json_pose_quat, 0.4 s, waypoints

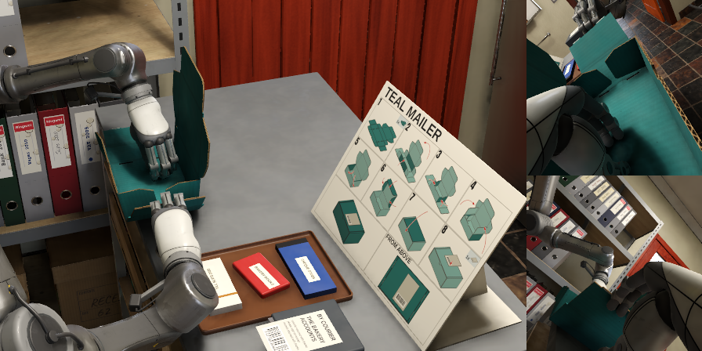R 464 -189 929, 35 75 -56, 16 55 82, 48, tips 13 17 134, 25 81 135, 7 81 135, -12 82 131. L 568 70 879, 7 -2 -100, 5 100 -2, 28, tips 15 -28 134, 25 -73 135, 6 -73 135, -11 -73 131. Base. Camera -72 -1319 1864, 46 70 -55, 83 -55 0
{"right": {"position": [0.464, -0.189, 0.929], "rotation": [0.123, 0.154, 0.870, 0.451], "gripper": 0.048, "thumb": [0.013, 0.017, 0.134], "index": [0.025, 0.081, 0.135], "middle": [0.007, 0.081, 0.135], "ring": [-0.012, 0.082, 0.131]}, "left": {"position": [0.568, 0.070, 0.879], "rotation": [0.036, 0.026, 0.999, -0.011], "gripper": 0.028, "thumb": [0.015, -0.028, 0.134], "index": [0.025, -0.073, 0.135], "middle": [0.006, -0.073, 0.135], "ring": [-0.011, -0.073, 0.131]}, "base": [0.000, 0.000, 0.000]}

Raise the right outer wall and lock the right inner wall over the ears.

{"right": {"position": [0.479, -0.143, 0.942], "rotation": [0.123, 0.155, 0.870, 0.451], "gripper": 0.046, "thumb": [0.014, 0.019, 0.134], "middle": [0.007, 0.082, 0.135]}, "left": {"position": [0.567, 0.070, 0.868], "rotation": [0.031, 0.019, 0.999, -0.021], "gripper": 0.031, "thumb": [0.015, -0.026, 0.135], "index": [0.025, -0.073, 0.136], "middle": [0.006, -0.074, 0.136]}}
